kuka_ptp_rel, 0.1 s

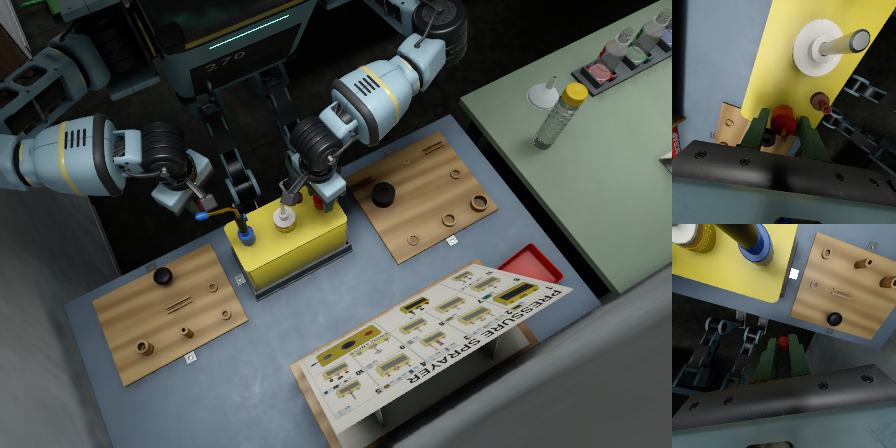R joints 140 60 -106 132 101 -84 41, 375 -244 241, -1 1 -100, 48 -87 -2, 15. L joints 127 10 -99 93 99 -82 1, 470 -16 210, 0 0 -100, -99 -17 0, 41. Torso joints 395. Base. Camera 895 -215 1141, -35 20 -92, 49 87 0

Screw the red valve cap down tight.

R: PTP_REL {A1 -0.70, A2 -0.08, A3 -0.45, A4 -0.03, A5 -0.63, A6 0.47, A7 0.00}
R: GRIP(7.8)
L: PTP_REL {A1 0.11, A2 -0.15, A3 -1.26, A4 -0.07, A5 0.50, A6 1.29, A7 12.65}
SET_torso({t1 3.9})
